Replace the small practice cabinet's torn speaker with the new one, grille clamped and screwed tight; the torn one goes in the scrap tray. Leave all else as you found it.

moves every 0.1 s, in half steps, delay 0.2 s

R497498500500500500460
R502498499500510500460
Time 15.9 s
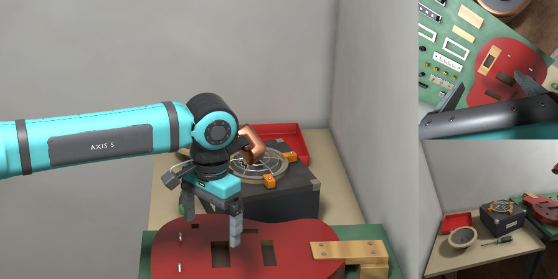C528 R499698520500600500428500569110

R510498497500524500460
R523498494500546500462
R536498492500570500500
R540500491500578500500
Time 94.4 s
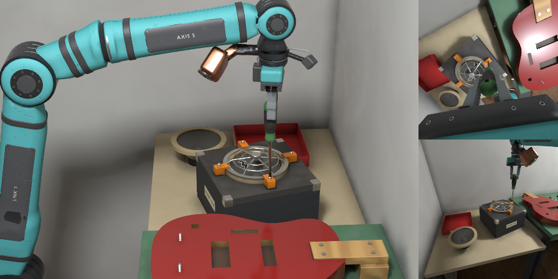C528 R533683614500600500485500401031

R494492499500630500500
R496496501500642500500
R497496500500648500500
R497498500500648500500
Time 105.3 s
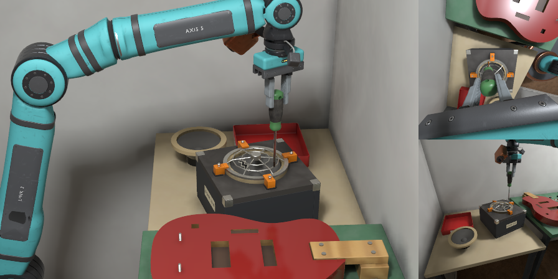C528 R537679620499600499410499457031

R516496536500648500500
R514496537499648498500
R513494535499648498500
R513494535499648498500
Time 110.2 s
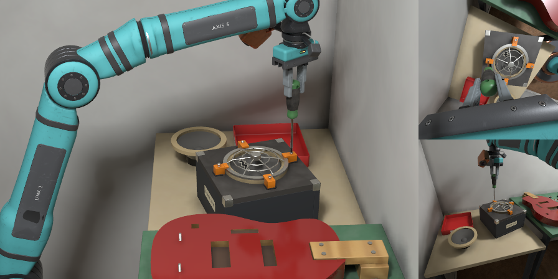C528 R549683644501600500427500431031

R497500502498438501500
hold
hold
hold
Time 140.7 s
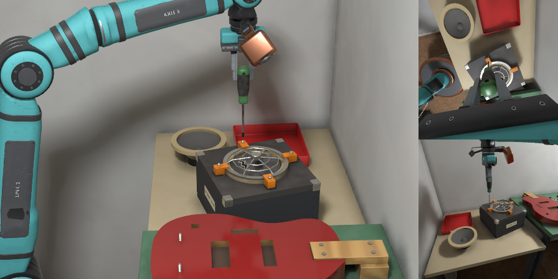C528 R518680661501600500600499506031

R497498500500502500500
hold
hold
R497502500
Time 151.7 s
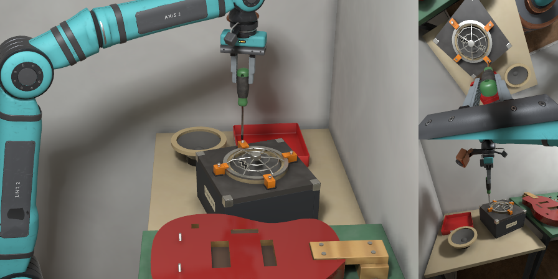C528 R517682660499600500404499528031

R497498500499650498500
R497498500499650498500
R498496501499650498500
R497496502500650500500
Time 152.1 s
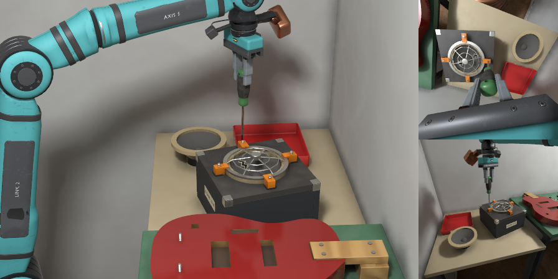C528 R517682661499600500455500589031

R497496502500650500500
R498498501500650500500
R498498501498650501500
R498496501498650501500
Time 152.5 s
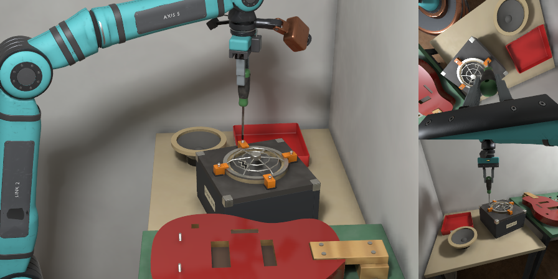C528 R517682661500600501534499594031

R498496501498648501500
R497502500498618501500
R497508500
R497510500500500500500
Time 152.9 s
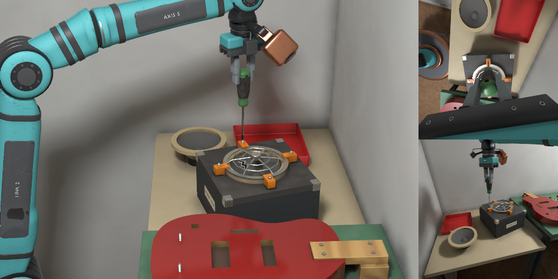C528 R517682661500600501592500540031

R497506500500434500500
R497502500500386500500
R497500500500360500500
R497500500500350500500
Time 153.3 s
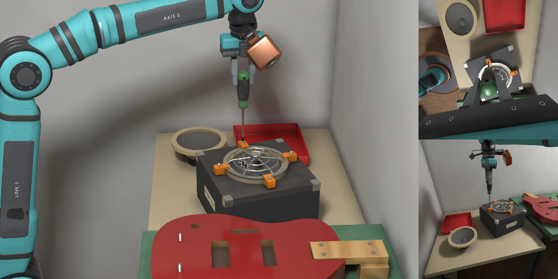C528 R517683661500600500597500523031

R496500498500346500500
R496500498500346500500
R496500498500346500500
R496500498500346500500
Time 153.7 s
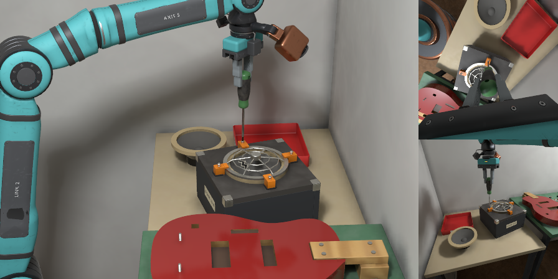C528 R517683661500600500554500584031

R498500497501346502500
R499500498501346502500
R499500498501346502500
R499500498501346502500
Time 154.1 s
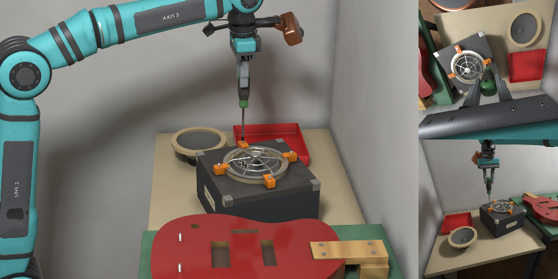C528 R517683661500600500474500597031

R499500498501344502500
R499500498501344502500
R499500498500346500500
R500500500500346500500
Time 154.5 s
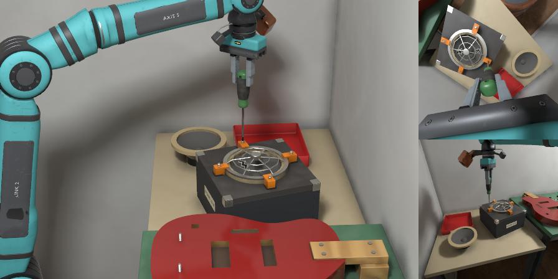C528 R517683660500600500411500546031

R498500501500346500500
R498500501498346501500
R498500501498346501500
R498500501500346503500
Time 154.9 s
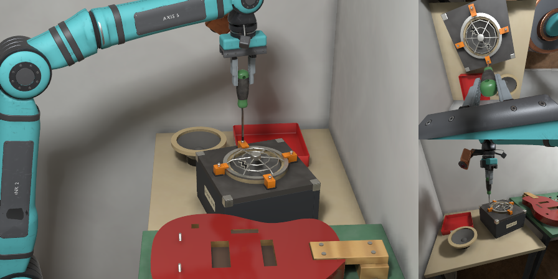C528 R518683660500600500406500465031

R498500501500346503500
R498500501501346502500
R498500501500374500500
R498500501500418500500
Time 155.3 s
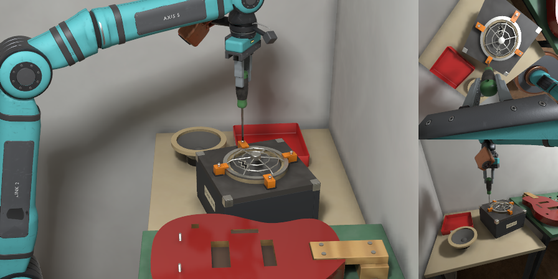C528 R518683660500600500462500407031

hold
hold
hold
hold
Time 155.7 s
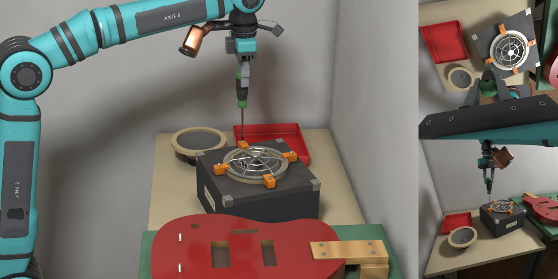C528 R518683661500600500516500401031

R497500500500502500500
R497494500500510500500
R497488500500526500500
R497486500500562500500
R496488498500600500500
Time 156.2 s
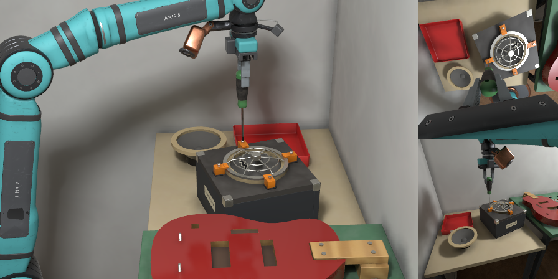C528 R518683661500600500516500401031

R496494498500628500500
R496496498500642500500
R496496498500648500500
R496496498502650499500
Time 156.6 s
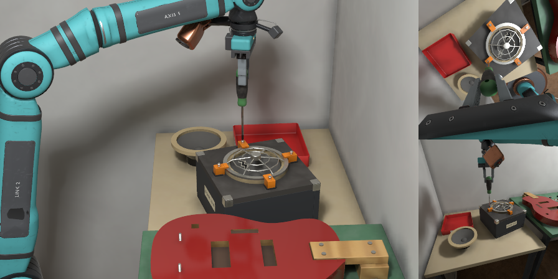C528 R518681660500600500473500404031

R496498501502650499500
R496498501502650499500
R496498501500650500500
R496496501500650500500
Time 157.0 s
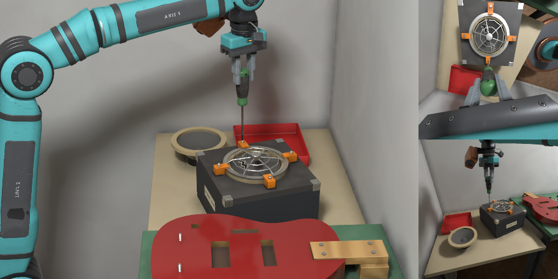C528 R518681660500600500412500453031

R496496501500650500500
R496496501499650498500
R496496501499650498500
R497498500499650498500
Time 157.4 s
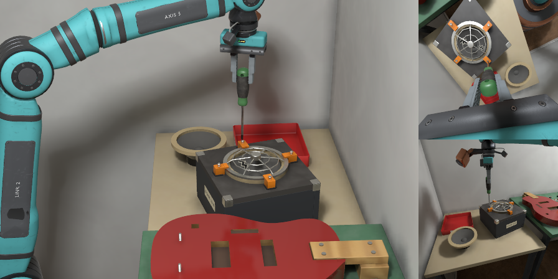C528 R517681660499600500405499532031

R497498500499650498500
R497498500499650498500
R497496502499650498500
R497496502500650500500
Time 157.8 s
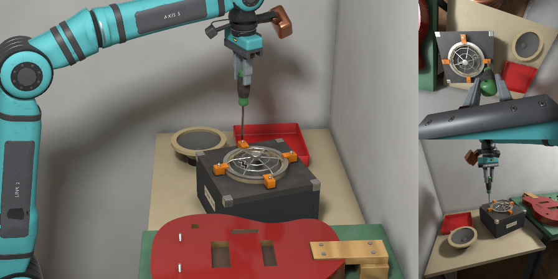C528 R517681660499600500458499591031

R497496502500650500500
R498496501500650500500
R498496501498650501500
R500498500498650501500
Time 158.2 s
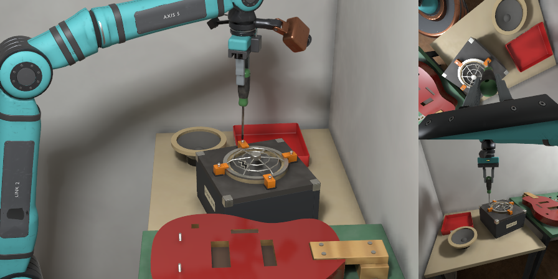C528 R517681661500600501538499593031

R500498500498644501500
R498504501498608501500
R497508500500560500500
R497510500500486500500
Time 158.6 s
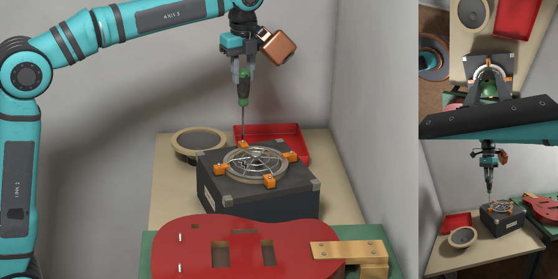C528 R518681661500600501593500536031

R497506500500424500500
R496500501500380500500
R496500501500358500500
R496500501500350500500
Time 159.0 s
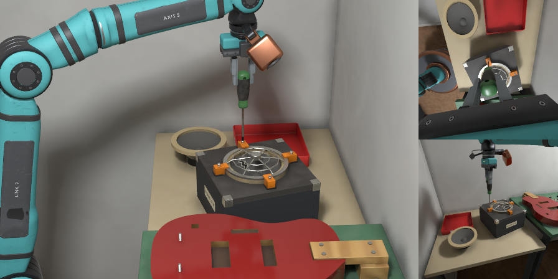C528 R518683661500600500597500526031

R496500498500346500500
R496500498501346502500
R496500498501346502500
R498500497501346502500
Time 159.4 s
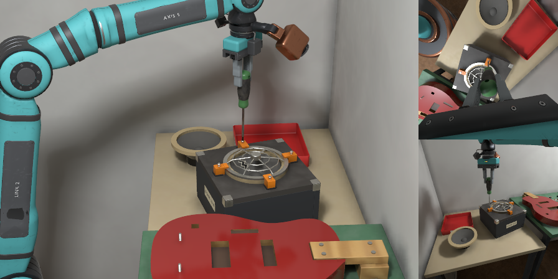C528 R517683661500600500551500586031

R498500497501346502500
R498500497501346502500
R499500498501344502500
R497500500501344502500
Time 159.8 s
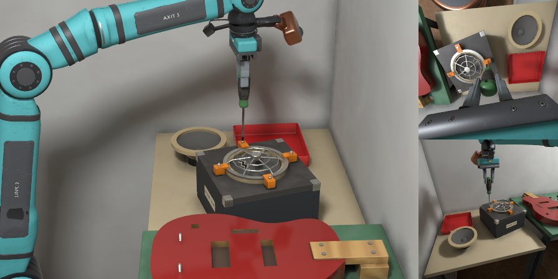C528 R517683661500600500471500596031

R499500498501346502500
R499500498501346502500
R499500498501346502500
R498500501501346502500
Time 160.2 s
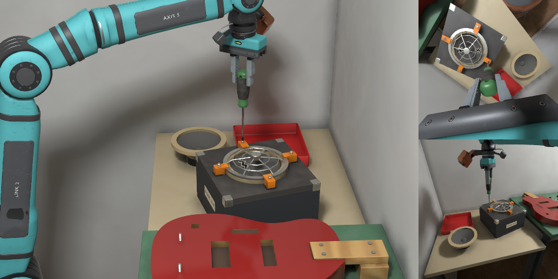C528 R517683660500600500409500542031

R498500501500346500500
R498500501500346500500
R498500501501344502500
R498500501500344503500
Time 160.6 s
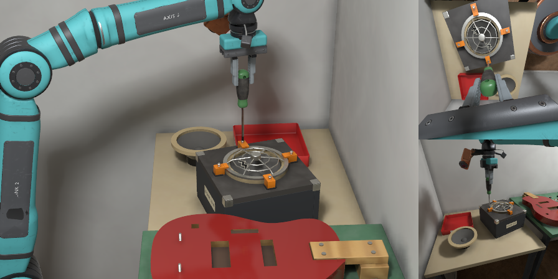C528 R518683660500600500408500462031

R498500501498346501500
R498500501498348501500
R498500501500384500500
R498500501498428501500
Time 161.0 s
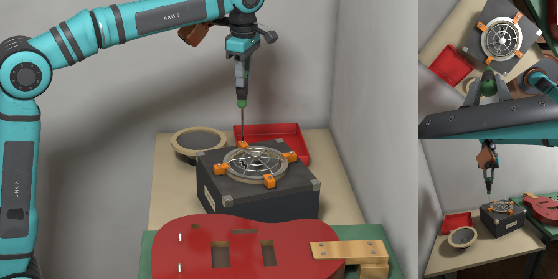C528 R518683660500600500466500406031

hold
hold
hold
R497500500500498500500
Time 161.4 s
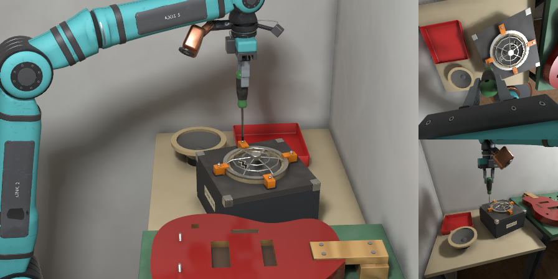C528 R518683661500600500515500401031

hold
hold
R497496500500508500500
R497488500500520500500
R497486500500554500500
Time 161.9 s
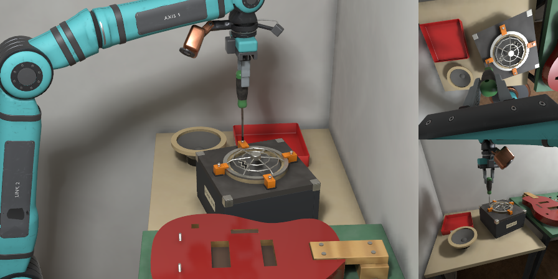C528 R518683661500600500517500401031

R496488498500592500500
R496492498500624500500
R496496498500640500500
R496496498500648500500
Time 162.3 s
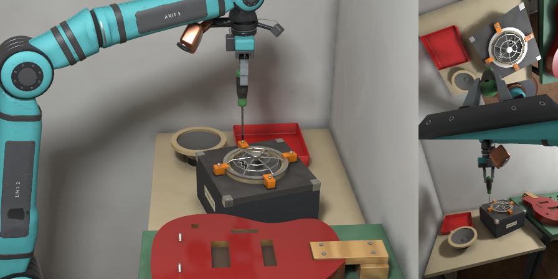C528 R518681661500600500494500400031

R496498498502650499500
R496498498502650499500
R496498501502650499500
R496496501502650499500
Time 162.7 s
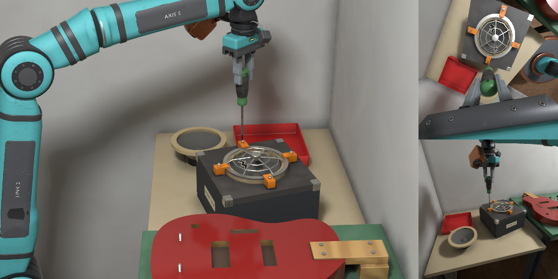C528 R518681660500600499426499433031

R496496501500650500500
R496496501500650500500
R496496501500650500500
R496498501499650498500
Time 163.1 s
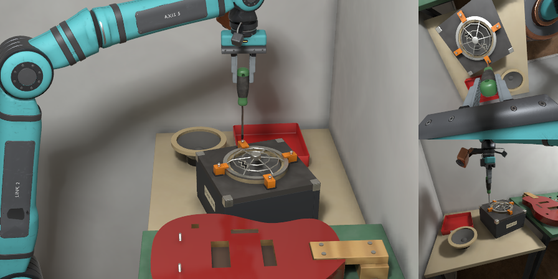C528 R518681660499600500400499508031

R496498501499650498500
R496498501499650498500
R498496501499650498500
R498496501499650498500
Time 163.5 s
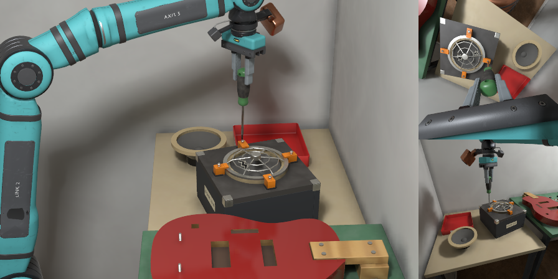C528 R517681660499600500438499578031

R498496501500650500500
R498496501500650500500
R498496501498650501500
R498498501498650501500
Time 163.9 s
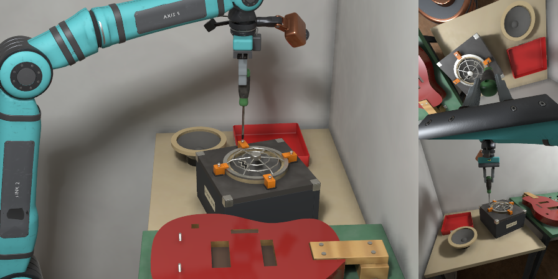C528 R517681661500600500514500599031

R498498501498650501500
R498498501498648501500
R497502500500616500500
R497508500500572500500
